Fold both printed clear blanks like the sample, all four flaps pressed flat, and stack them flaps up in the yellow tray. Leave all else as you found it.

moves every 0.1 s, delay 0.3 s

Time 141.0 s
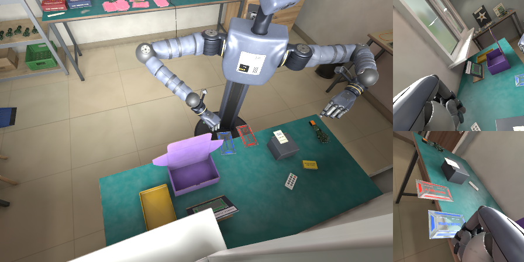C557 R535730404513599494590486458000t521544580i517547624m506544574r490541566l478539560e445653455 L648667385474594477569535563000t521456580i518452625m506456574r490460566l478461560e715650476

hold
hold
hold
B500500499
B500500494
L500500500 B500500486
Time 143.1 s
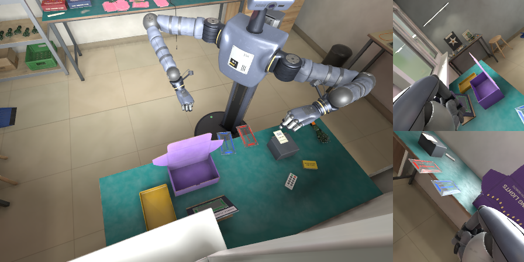C557 R498730438508599489558486420000t521544580i517547624m506544574r490541566l478539560e444653521 L591664364467594490590534527000t521456580i518452625m506456574r490460566l478461560e694650419

B500500415
L500499500500501501500 B500500416
B500500418
L500500500500500500500 B500500420
B500500423
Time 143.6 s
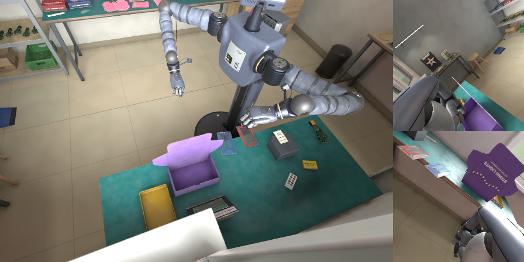C557 R486730466504599487530486406000t521544580i517547624m506544574r490541566l478539560e460653563 L551664367466594501594534498000t521456580i518452625m506456574r490460566l478461560e667650388

B500500426
B500500430
R500500500 L501500500 B500500435
B500500441
B500500446
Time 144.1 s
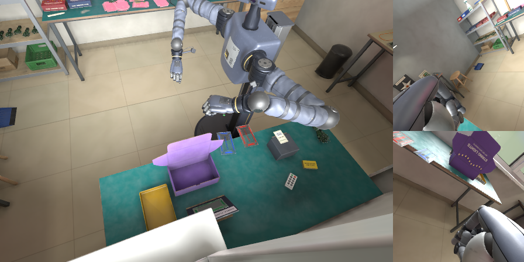C557 R483730495500599486501486401000t521544580i517547624m506544574r490541566l478539560e487653595 L517664381468594511589534470000t521456580i518452625m506456574r490460566l478461560e633650367

B500500452
B500500459
L501500499 B500500466
R500500499 B500500473
B500500480
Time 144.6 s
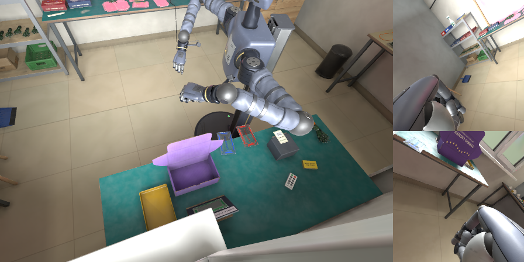C557 R486730515497599486481486403000t521544580i517547624m506544574r490541566l478539560e511653613 L496664397471594517581534453000t521456580i518452625m506456574r490460566l478461560e605650359

B500500488
B501500495
B505500499
L500500499 B512500501
B521500501
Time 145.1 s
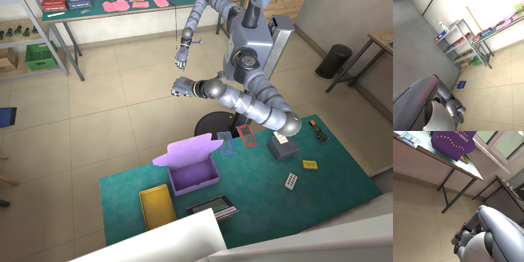C557 R488730523496599486473486405000t521544580i517547624m506544574r490541566l478539560e523653619 L489664404472594520577534446000t521456580i518452625m506456574r490460566l478461560e593650358

B529500501
R497501500 B537500501
B545500501
B552500501
B557500501
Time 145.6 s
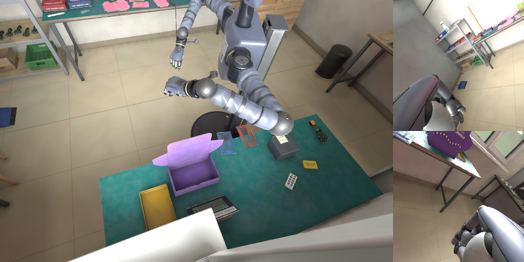C557 R478730523496599487473486405000t521544580i517547624m506544574r490541566l478539560e515653619 L479664403472594520577534447000t521456580i518452625m506456574r490460566l478461560e584650358

B562500501
B566500501
B569500502
B571500502
L500500500 B571500502
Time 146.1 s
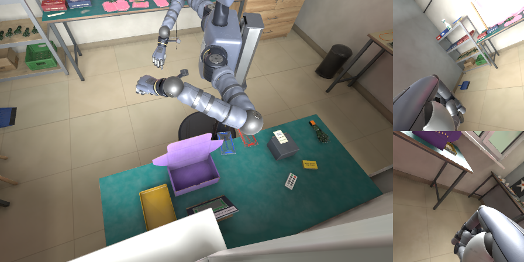C557 R447730522496599487474486405000t521544580i517547624m506544574r490541566l478539560e486653619 L449664403472594520577534447000t521456580i518452625m506456574r490460566l478461560e556650358

B570500501
B569500501
B567500501
B563500502
B557500502
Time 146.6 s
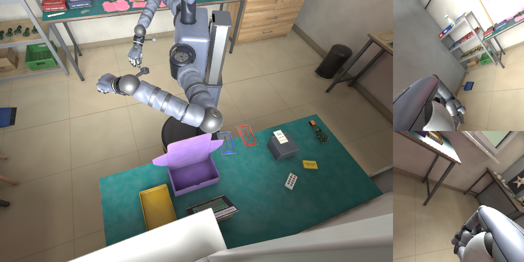C557 R409730522496599487474486404000t521544580i517547624m506544574r490541566l478539560e447653619 L411664403472594519578534447000t521456580i518452625m506456574r490460566l478461560e519650358

B552500501
B545500501
B538500501
B530500501
B523500500
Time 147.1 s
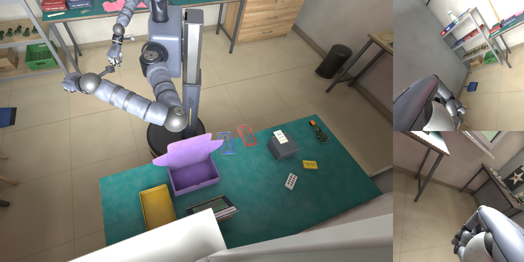C557 R377730521497599486475486404000t521544580i517547624m506544574r490541566l478539560e414653618 L380664402472594519578534448000t521456580i518452625m506456574r490460566l478461560e487650358

B514500500
hold
R502499500 B500500503
B499500507
B500500513
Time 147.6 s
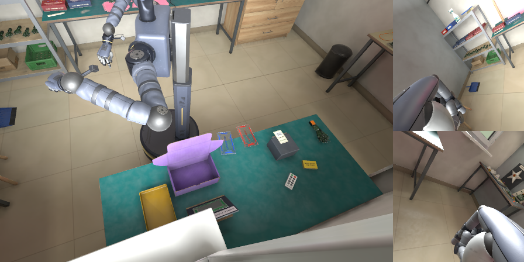C557 R364731521497599486475486404000t521544580i517547624m506544574r490541566l478539560e398653618 L367664402472594519578534448000t521456580i518452625m506456574r490460566l478461560e472650358

B500500518
B500500523
B500500528
R501499499 L502499500 B500500532
L501500500500499500500 B500500537
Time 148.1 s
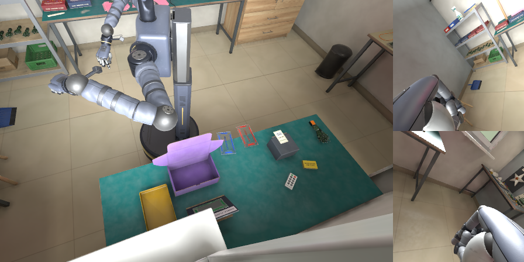C557 R363730517497599486479486403000t521544580i517547624m506544574r490541566l478539560e394653616 L372664398471594518580534451000t521456580i518452625m506456574r490460566l478461560e477650359

B500500542
L500500499 B500500546
B500500550
B500500554
B500500559
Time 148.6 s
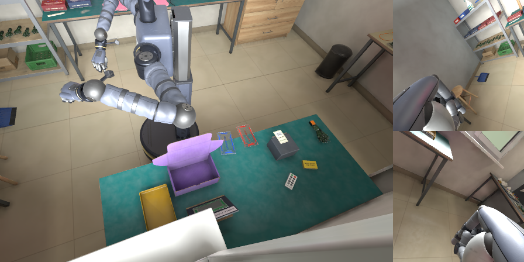C557 R361730504499599486492486401000t521544580i517547624m506544574r490541566l478539560e379653606 L385664387469594514586534463000t521456580i518452625m506456574r490460566l478461560e494650362

B500500562
B500500566
L501500500 B500500569
R500500500500499500500 B500500572
B500500574
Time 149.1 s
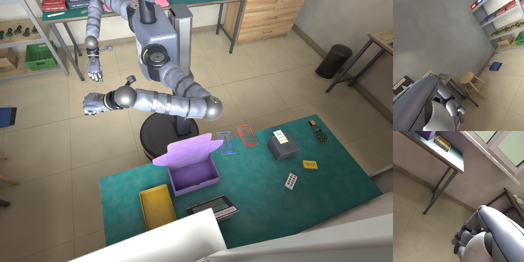C557 R361730482502599486514486402000t521544580i517547624m506544574r490541566l478539560e356653587 L410664374466594507592534483000t521456580i518452625m506456574r490460566l478461560e520650372

B500500577
B500500579
B500500582
B500500583
B500500585
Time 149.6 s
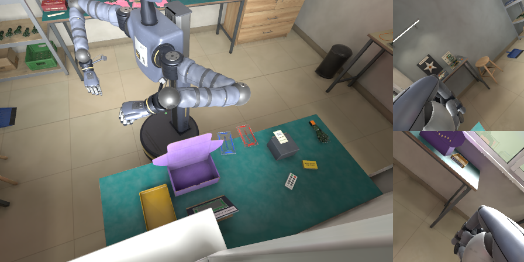C557 R367730455506599487541486410000t521544580i517547624m506544574r490541566l478539560e334653556 L444664365466594497594534509000t521456580i518452625m506456574r490460566l478461560e550650393

R501500500 B500500586
B500500587
B500500588
B500500588
B500500588
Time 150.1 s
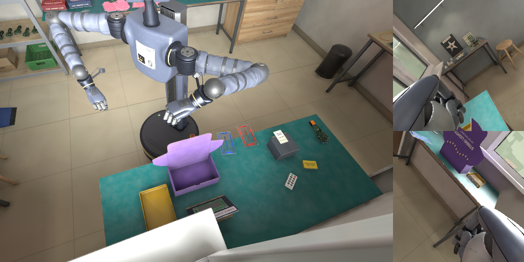C557 R383730428510599490567486427000t521544580i517547624m506544574r490541566l478539560e320653514 L484664366468594487586534537000t521456580i518452625m506456574r490460566l478461560e576650426

B500500587
B500500587
B501500586
B501500585
B500500584
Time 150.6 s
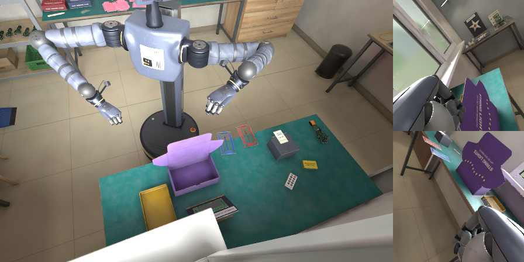C557 R407730407512599494587486453000t521544580i517547624m506544574r490541566l478539560e321653468 L523664381474594477569534563000t521456580i518452625m506456574r490460566l478461560e591650468

B499500582
B500500580
B500500577
B500500574
B500500571
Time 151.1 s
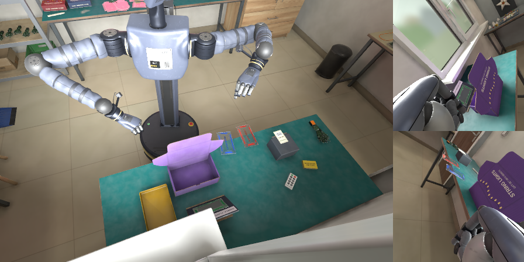C557 R436730395514599498597486482000t521544580i517547624m506544574r490541566l478539560e335653425 L554664406483594470546534582000t521456580i518452625m506456574r490460566l478461560e591650510

B500500569
B500500566
B500500562
B500500557
R499500499 B500500554
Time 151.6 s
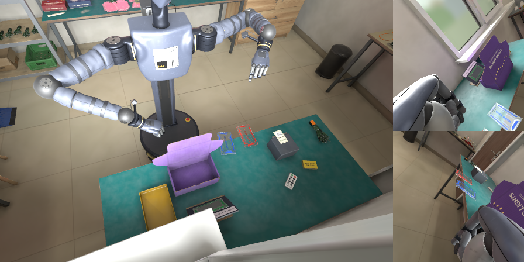C557 R462730392514599501599486509000t521544580i517547624m506544574r490541566l478539560e358653394 L574664435491594467523534591000t521456580i518452625m506456574r490460566l478461560e581650545

Re501497499 B500500550
B500500546
L499500499 B500500541
B500500536
B500500532
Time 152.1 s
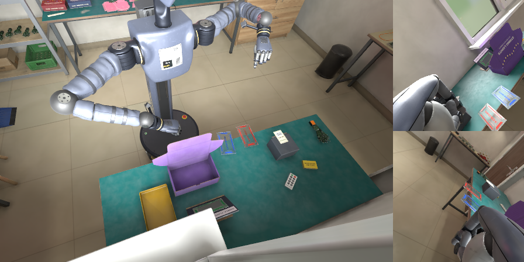C557 R483730395513599504595486529000t521544580i517547624m506544574r490541566l478539560e381653375 L583664460498594466504534594000t521456580i518452625m506456574r490460566l478461560e567650570

B500500527
B500500522
R499500500500501500500 B500500517
L500500499 B500500512
B500500507
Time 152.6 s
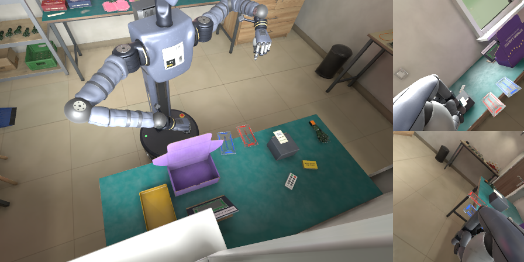C557 R494730399513599506590486540000t521544580i517547624m506544574r490541566l478539560e397652365 L585664475503594466492534594000t521456580i518452625m506456574r490460566l478461560e556649584

hold
hold
hold
Ri500502501
Rt500500511i499512503m500500506r500499502
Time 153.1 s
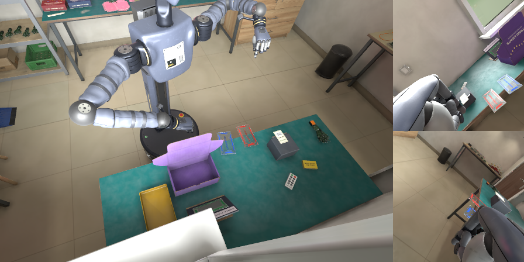C557 R497730400513599506589486542000t521544580i517547624m506544574r490541566l478539560e402653363 L586664479504594466489534593000t521456580i518452625m506456574r490460566l478461560e552649587

Rt498490532i499531505m499508527r500499518l501498508
Rt495464542i501542502m498533545r499514543l500504531
Rt495447530i503539498m498555541r498546552l495532547
Rt497455511i502528496m499548522r498560535l496565532
Rt499477499i503516496m500528504r499546511l496555511
Rt499492498m500514499l497529496
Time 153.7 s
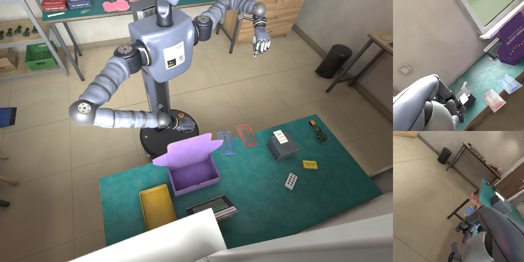C557 R497730400513599506590486542035t517523620i517584629m505562614r489545600l476537583e401653363 L586664479504594466489534593000t521456580i518452625m506456574r490460566l478461560e552649587

Rr500512498l499511495
Rm500504500
Rt500499500
R502500500
R511501502500501501500
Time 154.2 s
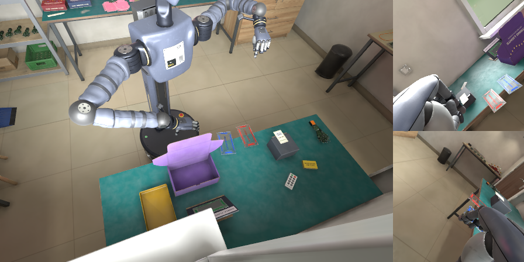C557 R497730400513599506590486542096t515488623i521604625m504606625r488604622l473602604e401653363 L586664479504594466489534593000t521456580i518452625m506456574r490460566l478461560e552649587

R522503503499503502500
R532504505499504503500
R540505506499505503500
R544505507498506503500
R546506507498506503500
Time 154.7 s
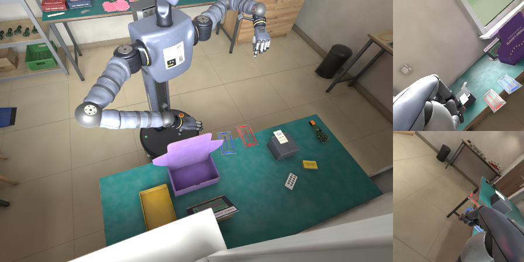C557 R503731401511599505591488540096t515488623i521604625m504606625r488607622l472604602e407653361 L586664479504594466489534593000t521456580i518452625m506456574r490460566l478461560e552649587

R546506506498506503500
R546507506499506503500e551509505
R546509507499506503500e550508508
R545511507499506503500e547510511
R542513506499506503500e544511514
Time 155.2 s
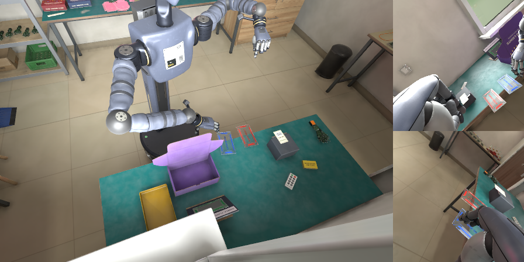C557 R527735404504600502595495530096t515488623i521604625m504606625r488607622l472604602e433660359 L586664479504594466489534593000t521456580i518452625m506456574r490460566l478461560e552649587

R538513505499505502500
R529511504499504502500
R521508503499503501500
R511504502
hold
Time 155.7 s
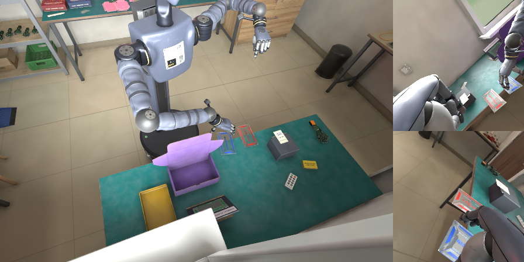C557 R549741407498600500598502521096t515488623i521604625m504606625r488607622l472604602e458665366 L586664479504594466489534593000t521456580i518452625m506456574r490460566l478461560e552649587

R500500499
hold
R500501499
R500508500
R499515500500499500500
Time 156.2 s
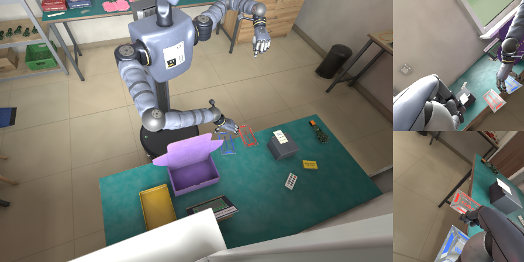C557 R553743408498600500598502519096t515488623i521604625m504606625r488607622l472604602e464667368 L586664479504594466489534593000t521456580i518452625m506456574r490460566l478461560e552649587

R499517500
R500516500
R500512500
R500507501
R500503500
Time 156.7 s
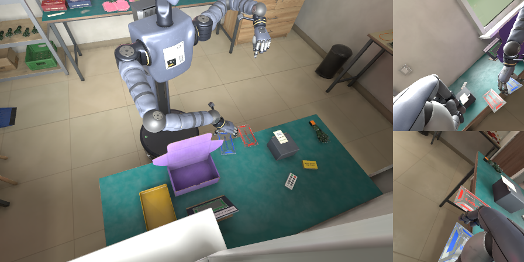C557 R553749408498600500598502519096t515488623i521604625m504606625r488607622l472604602e464670369 L586664479504594466489534593000t521456580i518452625m506456574r490460566l478461560e552649587

hold
hold
hold
Rt500510501i500492500m500492500r500492500l500494503
Rt500513501i500490500m500488500r500488500l500491505
Rt500507501i500495500m500489500r500489500
